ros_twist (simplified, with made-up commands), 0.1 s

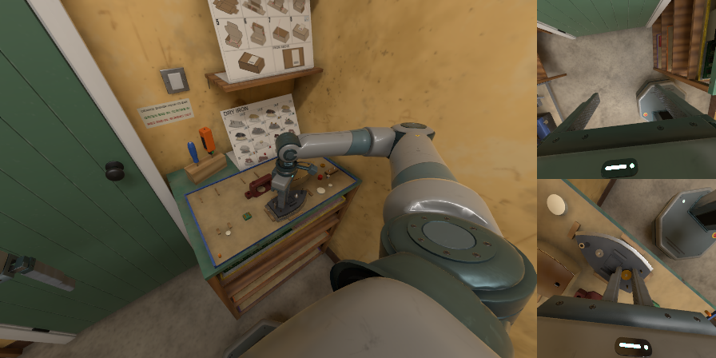R 455 -343 60, 0 0 -100, -49 87 0, 23. L 496 344 142, 0 0 -100, 0 -100 0, 128. Base. Head -34 44. Camera 123 -46 622, 59 -40 -70, -56 -83 0

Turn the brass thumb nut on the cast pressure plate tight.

right_twist: {linear: {x: 0.008, y: -0.010, z: 0.000}, angular: {x: 0.00, y: 0.00, z: 2.00}}
right_gripper: {position: 0.033}
left_twist: {linear: {x: 0.000, y: 0.000, z: 0.000}, angular: {x: 0.00, y: 0.00, z: 0.00}}
left_gripper: {position: 0.128}
cmd_vel: {linear: {x: 0.000, y: 0.000}, angular: {z: 0.00}}
head: {pan: 0.00, tilt: 0.00}
